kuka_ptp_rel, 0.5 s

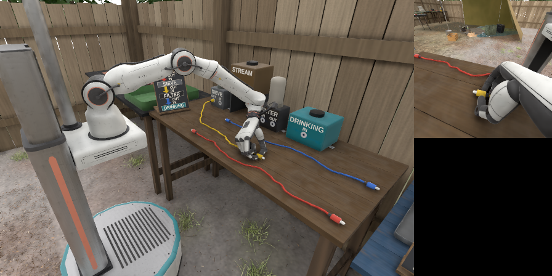R joints 23 67 58 -71 102 150, 574 -431 -2, 1 -53 -85, -100 -2 -1, 4, tips 25 47 155, 25 84 157, 9 61 105, -14 57 94, -30 55 85. Torso joints 527. Base. Camera -156 -961 579, 55 69 -48, 78 -63 -1

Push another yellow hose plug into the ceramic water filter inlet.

PTP_REL {A1 0.04, A2 -3.69, A3 1.93, A4 -0.76, A5 1.80, A6 -1.97}
GRIP(0.0)
SET_thumb({thumb_x 2.1, thumb_y 13.1, thumb_z -6.7})
SET_index({index_x 3.1, index_y -12.1, index_z -7.2})
SET_middle({middle_x 0.1, middle_y -0.1, middle_z -8.4})
SET_ring({ring_x 0.1, ring_y -0.2, ring_z -6.9})
SET_little({little_x 0.6, little_y 1.6, little_z -6.7})
